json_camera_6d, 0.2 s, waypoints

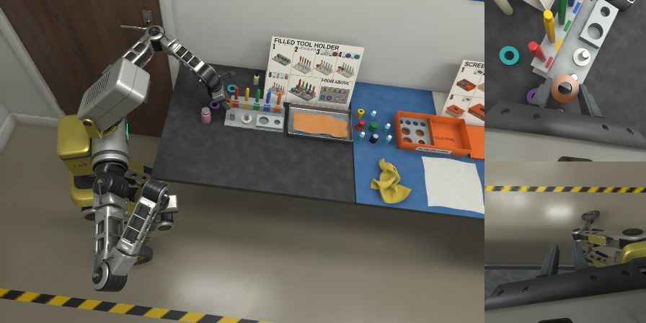R -274 191 1261, -6 49 87, -99 8 -12, 25. L -68 -268 1622, 36 40 84, 15 87 -48, 49. Base. Camera 1387, 6 -49 -87
{"right": {"position": [-0.274, 0.191, 1.261], "rotation": [0.129, 0.866, -0.483, -0.990, 0.083, -0.116], "gripper": 0.025}, "left": {"position": [-0.068, -0.268, 1.622], "rotation": [0.921, -0.297, -0.252, 0.148, 0.865, -0.479], "gripper": 0.049}, "base": [0.000, 0.000, 0.000]}

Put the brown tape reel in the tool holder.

{"right": {"position": [-0.274, 0.191, 1.262], "rotation": [0.129, 0.866, -0.482, -0.990, 0.083, -0.116], "gripper": 0.025}, "left": {"position": [-0.051, -0.251, 1.628], "rotation": [0.919, -0.302, -0.254, 0.149, 0.863, -0.484], "gripper": 0.039}, "base": [0.000, 0.000, 0.000]}
